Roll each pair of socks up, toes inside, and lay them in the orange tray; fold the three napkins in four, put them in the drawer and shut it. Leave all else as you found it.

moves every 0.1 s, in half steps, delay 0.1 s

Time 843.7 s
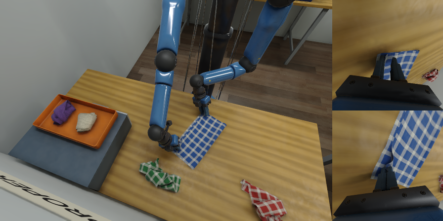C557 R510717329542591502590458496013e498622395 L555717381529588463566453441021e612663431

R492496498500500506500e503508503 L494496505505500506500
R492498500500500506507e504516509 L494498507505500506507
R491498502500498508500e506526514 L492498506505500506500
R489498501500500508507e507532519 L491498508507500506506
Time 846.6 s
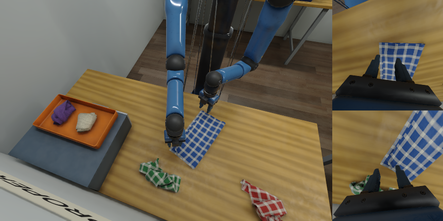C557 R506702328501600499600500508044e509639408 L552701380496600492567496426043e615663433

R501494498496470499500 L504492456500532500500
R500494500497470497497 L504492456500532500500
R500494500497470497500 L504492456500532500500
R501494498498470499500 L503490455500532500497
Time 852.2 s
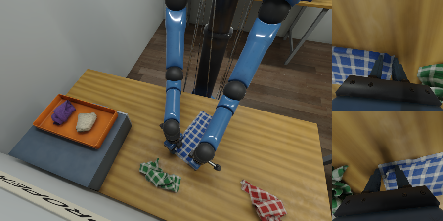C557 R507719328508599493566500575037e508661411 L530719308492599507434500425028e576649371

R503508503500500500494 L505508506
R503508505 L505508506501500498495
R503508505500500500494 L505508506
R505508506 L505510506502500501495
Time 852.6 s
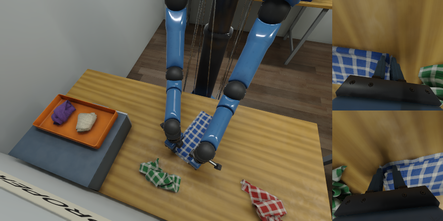C557 R507719329508599494566500575024e508662412 L531719309492599507434500425017e577651372

R503508503500500500494 L507510506502500501500
R503508505 L507510506502500499496
R503508503500500500494 L507510506
R503508505 L505510506501500498497
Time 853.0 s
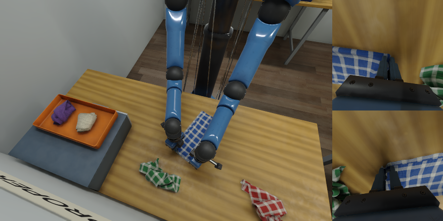C557 R508719329508599493566500575012e508662413 L532719309492599507434500425009e577652373

R503508505500500500496 L505510506
L504510507502500501500
R503508503500500500497 L505510506502500501497
hold
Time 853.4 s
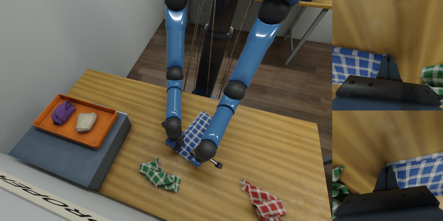C557 R509719330508599493566500575004e509663413 L532719310492599507434500425004e578653374

hold
hold
hold
L501508502
hold
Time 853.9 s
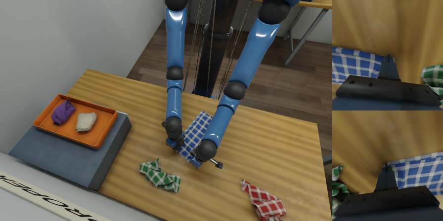C557 R509719330508599492566501575003e509663414 L532719310492599507434499425002e578654374

hold
R499508504 L501506502
R501506504 L501504502
R502502507 L503500503
R504496509 L505492506500500500500
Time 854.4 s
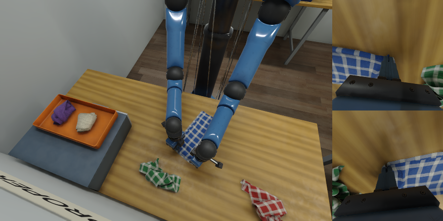C557 R509719330508599492566500575003e509664414 L532719310492599507434500425002e578654374

R505488510499500502500 L505484506
R507480512498500501497 L506476508498500501500
R510472515497500503500 L509468511497500503500
R514466517495498503500 L513464514496500505500
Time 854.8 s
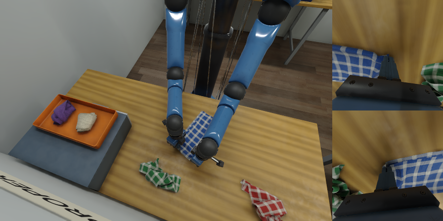C557 R510716332507599492566501575002e509665416 L533716312491599506434499425002e580657377

R516460517495498503504 L516462517494500505500
R517458521493500504500 L517460521494500507500
R520458524490500505500 L520458524493500509500
R523460529490500505500 L523458528491500508500
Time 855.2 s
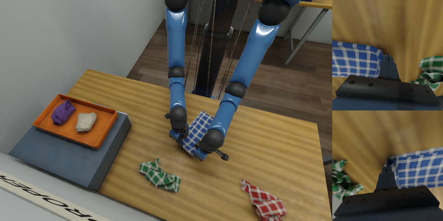C557 R513707336505599487566507575002e511668421 L536708315487599502434493425002e584663382

R526462532490498505500 L526462532491500510500
R530466534490498505500 L529466535491502510500
R533474537488500505500 L533474539489502509500
R534478541488500507500 L535478539488500511500
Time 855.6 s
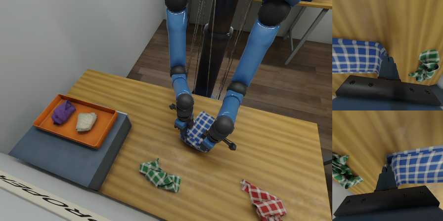C557 R519699342501598479565516575002e514673428 L542699322480598495435482426002e590670391

R535484543488500507500 L536484542490500512500
R537490544488498507500 L535490543490500512500
R537498544488498507500 L537498546488500511500
R537504546488500505500 L539504545489500509500
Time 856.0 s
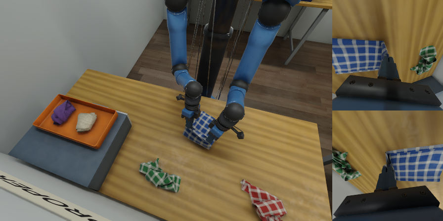C557 R527695352496595469563526573002e517677439 L550695331471595487437471428002e598677402

R537510546488500505500 L537510544491502510500
R537514544490498505500 L537514544491500510500
R536520542490498505500 L535520543491500510500
R534526541490500505500 L534524541491500510500
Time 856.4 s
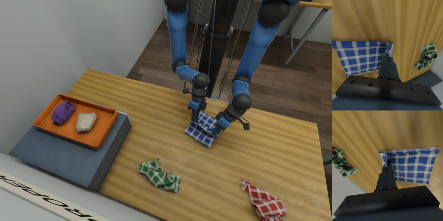C557 R535697362492592461561535571002e518681452 L558697341464591479439460431002e607681418

R534530541491500504500 L533530539491500508500
R533532539493498504500 L533534537492500506500
R530534534493498504500 L530536534494500505500
R527536531495500503500 L527536531494500505500
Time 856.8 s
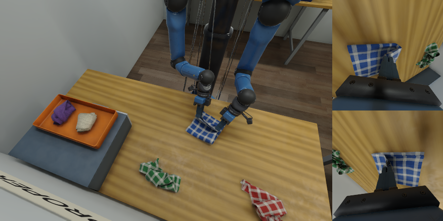C557 R542703370489588454559543568002e515682463 L566703350458587474442452434002e614682435

R521534527496500501500 L523532528495500503500
R517528521 L519526522497500503500
R513518514498500501500 L511518513
R508510509 L507512506
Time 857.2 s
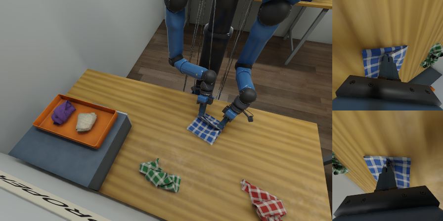C557 R547710376488586451559546567002e512682469 L571710356456585471443448436002e617681447

R503506503 L503506503
hold
hold
hold
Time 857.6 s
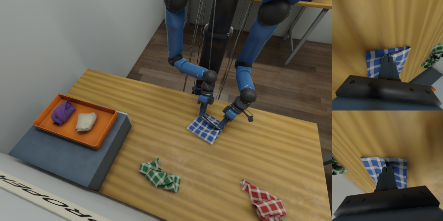C557 R548712377488586451558547566002e512682470 L571712357455585471444448436002e617680449

R499500502 L502500501
R501502502 L505504504
R505506506 L508508509
R509510507 L509510511
R510512509501500498500 L511510512
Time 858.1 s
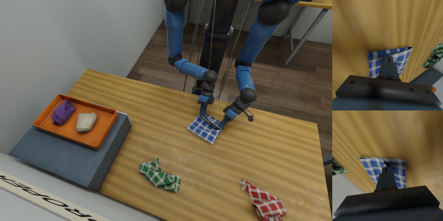C557 R549713378487586451558547566002e512682470 L573713358455585471443448436002e618680451

R508510509503498497510 L511510512500500500510
R507508506503498497506 L508506509501500498507
R503504503503500497515 L505504504503500497515
R501502502506502495500 L503500503506500495500
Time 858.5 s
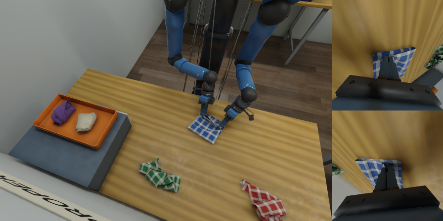C557 R551715380490587452559544568012e511682471 L575715360456585471443449436002e618679454

R500498500508502494514 L502498501509500492525
R500498500510500493500 L500498500512500489500
R500498500512500489529 L498498499516500488533
R500496500514500487500 L500498500517500486500
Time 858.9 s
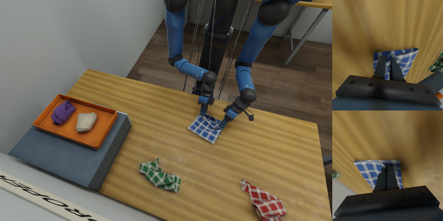C557 R551715380494591458561537570012e512682469 L575715360462590478440458432025e617680450

R500496500514500487524 L500498500517500484511
R502498501514500487500 L502500501517500484500
R503502503514500487500 L503500503517500486500
R506506508514500487500 L506504508516500488500
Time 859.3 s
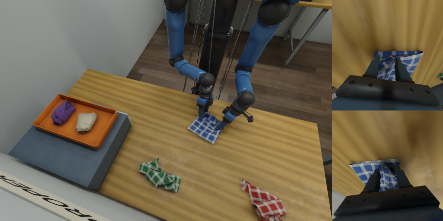C557 R551715380503595468564523573043e513682467 L575715361472596490436474428043e616682440

R509508511513500489500 L509508511513500489500
R513506514510500493500 L512508516509500490500
R516504517508500494500 L515506519506500493500
R519502522 L517502520505500497500
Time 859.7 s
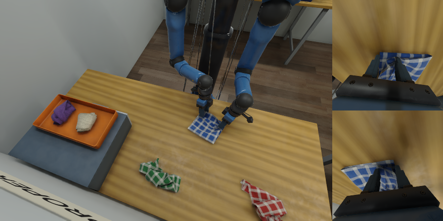C557 R553716382510597476566511575043e514682465 L577716363480598498435485426043e614682436

R519500522 L519500520
R517496521 L519496522
R515490519 L515488519496500501500
R511474513 L511474512491500502500
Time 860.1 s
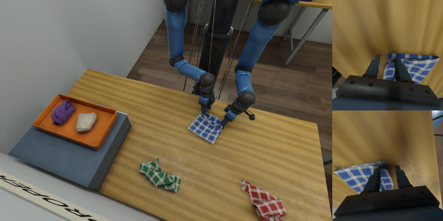C557 R557716387511597477566510575043e513682467 L581716368480598499435487425043e616682440

R507458506 L507460506489498503500
R504450501 L501450502486496506500
R500450500 L499450502486496506500
R500460500 L500462500488498505500
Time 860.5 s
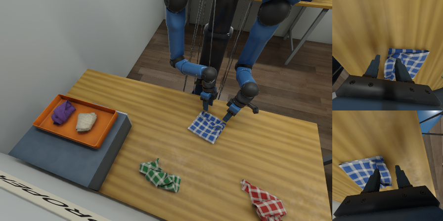C557 R559707388511597477566510575043e515682465 L583707369477597490437477426043e617681445

R500474500 L500476500493500502500
R500488500 L500488500498500501500
hold
hold
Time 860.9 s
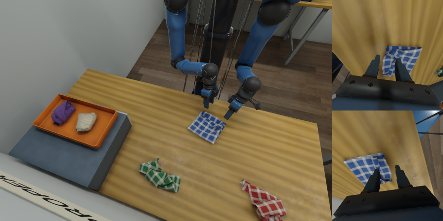C557 R558702389511597477566510575043e516682463 L583702369476596485438473427043e617681447

R492498500
R482496503498498501500
R465494505495498503500
R446492507494498505500
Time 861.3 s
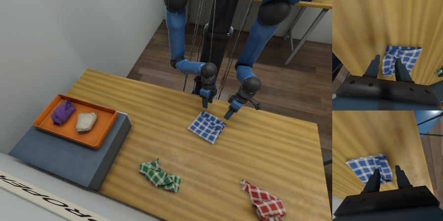C557 R556701389510597476565511575043e515682464 L583702369476596485438473427043e617681447

R428488511494496507500
R416486511494494507497
R409486511493494509500
R405484512493496510500
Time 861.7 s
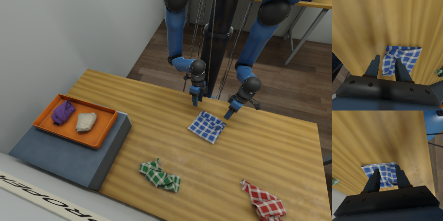C557 R539699391508596472562517577043e511682471 L583702369476596485438473427043e617681447

R405484512493496510500 L500500500
R405484512495494511495
R404484514497494512500
R403486512495496511500
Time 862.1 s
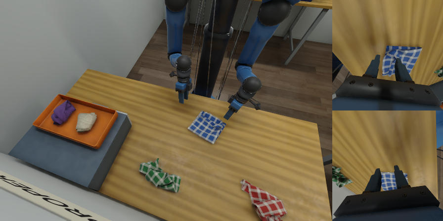C557 R518695394502595468557525578037e511682479 L583702369476596485438473427043e617681447

R404488510495496509500
R404490510495496509500
R402494509495494511500
R402498509495494511497
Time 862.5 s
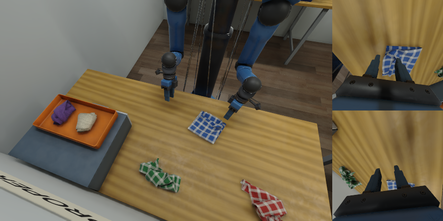C557 R498693396497593464552532579037e514682482 L583702369476596485438473427043e617681447

R402500507495496509500
R403502505493496509496
R400502507493496509500
R400502507495496509500
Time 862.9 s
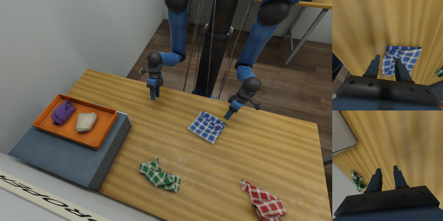C557 R476693398493591460547538580033e517682478 L583702369476596485438473427043e617681447

R400502507495496509500
R400502507495496509500
R402502507495496509500
R402502507493496509497
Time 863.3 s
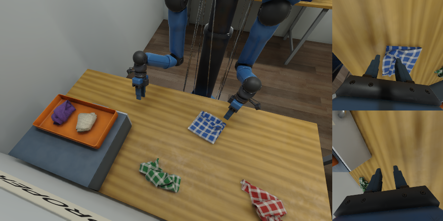C557 R455693399489589456542544580033e513682471 L583702369476596485438473427043e617681447

R403502505493496509500
R402502507495494509500
R402502507495494509500
R402502507495496509500
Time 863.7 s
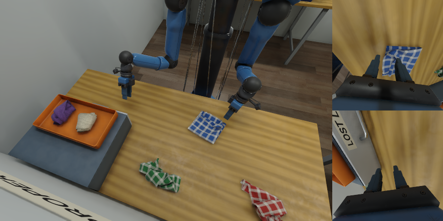C557 R433694401486587452535550579030e504682465 L583702369476596485438473427043e617681447

R404502508495496509500
R405502506493496509500
R408510501494498507500
R412518495496498505500
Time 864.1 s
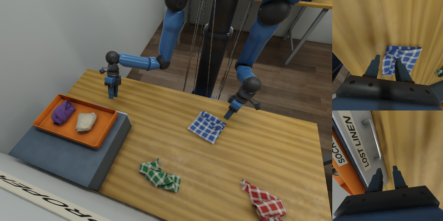C557 R412695402483583447530555578030e491680461 L583702369476596485438473427043e617681447

R424526489498498506497
R436532484
R454534480499500502500
R466532480
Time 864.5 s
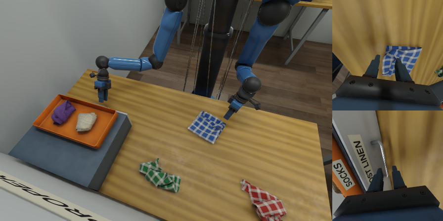C557 R396701399482582446527557577027e480676458 L582702369476596485438473427043e617681447

R481530480
R492524483
R497518489
R496512491
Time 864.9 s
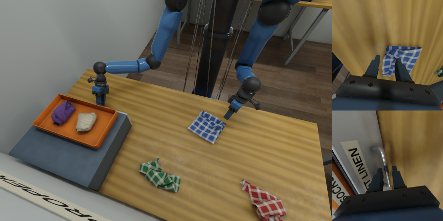C557 R392707395482582446527557577027e476674456 L582702369476596485438473427043e617681447

R498508493
R499506496
hold
hold
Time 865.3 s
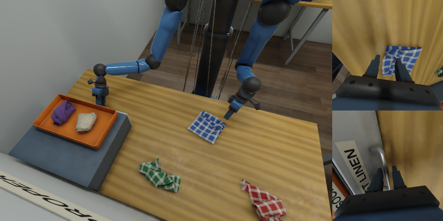C557 R392709394481582446527557577027e476674455 L582702369476596485438473427043e617681447

hold
hold
R500498500500500500473
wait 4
R501502502
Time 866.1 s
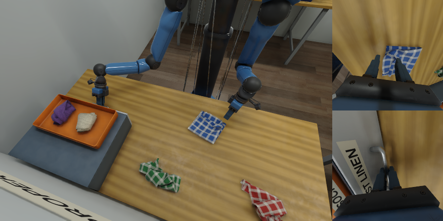C557 R392709394481582446527558577012e476674455 L583702369476596485438473427043e617681447

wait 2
R503502505
R502502507
R505502512
R506502516
R508502523
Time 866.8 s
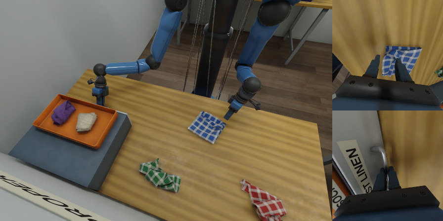C557 R392709394481582445526558577012e476674455 L582702369476596485438473427043e617681447

R512502531
R516502540
R520502547
R519502551
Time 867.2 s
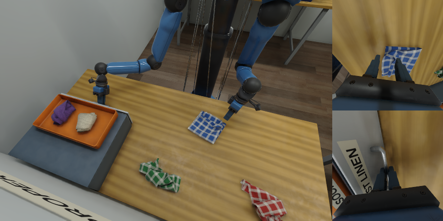C557 R393709398481581445526558577012e478675457 L582703368476596486438473427043e617681446

R516502546
R513502541
R512502539
R512502539
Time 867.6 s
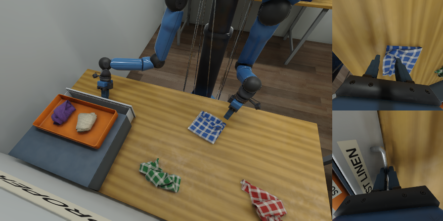C557 R397709408481582445526558577012e482677461 L583702369476596485438473427043e617681447

R513502541
R515502544
R515502544
R513502541
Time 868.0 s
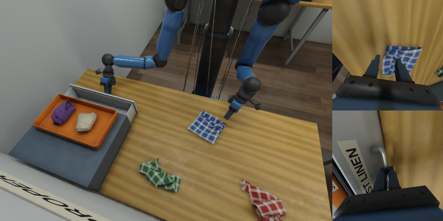C557 R399709416481582445526558577012e486679464 L583702369476596485438473427043e617681446

R513502541
R513502541
R513502541
R513502541
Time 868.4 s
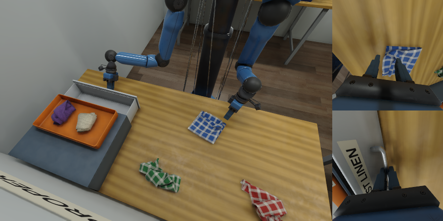C557 R402709424481582445526558577012e490680466 L583702369476596485438473427043e617681447

R513502541
R513502541
R511502541
R512502539
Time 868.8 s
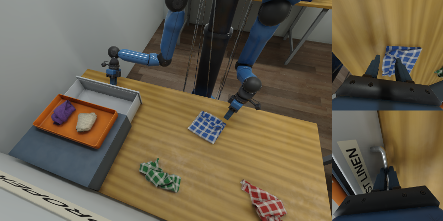C557 R405709433481582445526558577012e493681469 L583702369476596485438473427043e617681447

R509502534
R509502527
R506502523
R503502518
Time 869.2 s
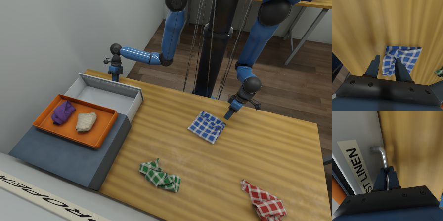C557 R408709439481582445526558577012e496681470 L583702369476596485438473427043e617681447

R501502511
R500502506
hold
R499502504
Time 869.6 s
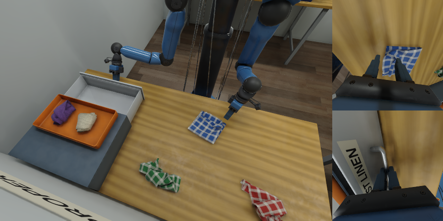C557 R408709441481582445526558577012e496681470 L583702369476596485438473427043e617681447

hold
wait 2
R500502506
R501502511
R502502513
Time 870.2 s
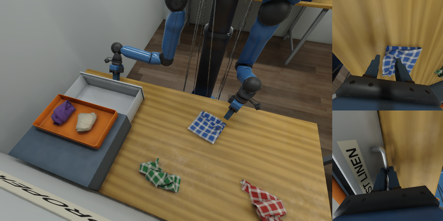C557 R409709442481582445526558577012e497681470 L583702369476596485438473427043e617681447

R502502513
R502502513
R502502513
R502502513
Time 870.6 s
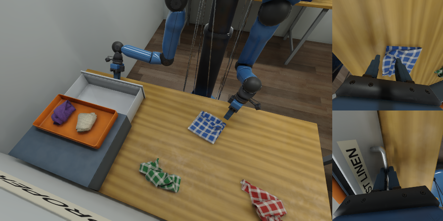C557 R409709444481582445526558577012e497681471 L583702369476596485438473427043e617681447

R502502513
R502502513
R501502513
R501502513
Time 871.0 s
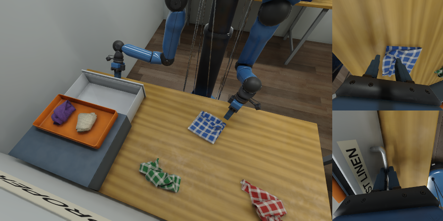C557 R410709447481582445526558577012e498681471 L583702369476596485438473427043e617681447

R502502513
R502502513
R502502513
R502502513
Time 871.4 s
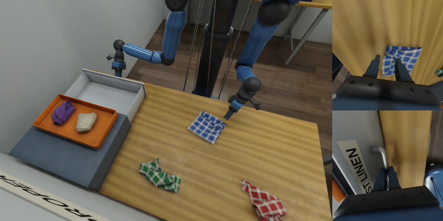C557 R411709449481582445526558577012e499681471 L583702369476596485438473427043e617681447

R501502513
R501502513
R502502515
R502502515
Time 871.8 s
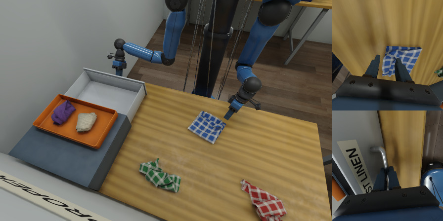C557 R412709451481582445526558577012e499682472 L583702369475596485438473427043e617681447

R501502513
R501502513
R501502513
R501502513
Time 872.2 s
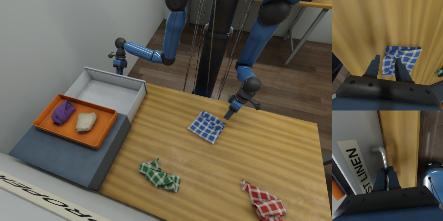C557 R413709454481582445526558577012e499682472 L583702369475596485438473427043e617681447

R501502513
R500502515
R502502515
R500502515
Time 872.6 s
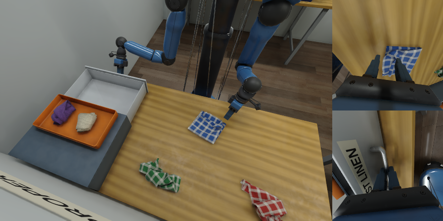C557 R414709456481582445526558577012e500682472 L583702369475596485438473427043e617681447

R501502513
hold
hold
hold
